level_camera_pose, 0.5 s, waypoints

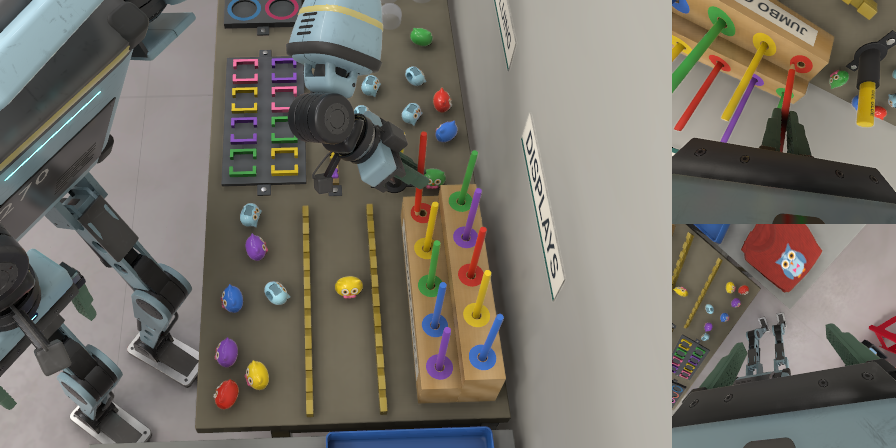R -301 809 340, 0 100 0, -56 0 -83, 110. L 131 1036 726, 71 71 3, -19 15 97, 9. Camera 1206, 0 85 53, 100 0 0
R425702335500600500444500417110 L533759431571571503481515597009

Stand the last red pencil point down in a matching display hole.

L536759432571571503496500600007
